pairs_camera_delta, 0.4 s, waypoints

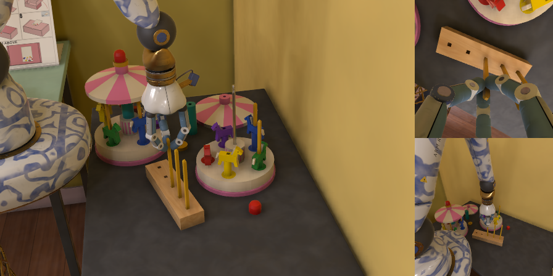R -84 10 1109, 4 84 55, 32 51 -80, 3, tips 0 -7 147, 9 5 147, -10 5 147. Base. Camera 759, -4 -84 -55

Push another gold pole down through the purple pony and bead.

position x=+0 y=-37 z=-21 grip=-3 thumb thumb_x=+0 thumb_y=+5 thumb_z=-4 index index_x=-11 index_y=-6 index_z=-6 middle middle_x=+12 middle_y=-6 middle_z=-6 | base forward=+0 left=+0 turn_left=+0.0
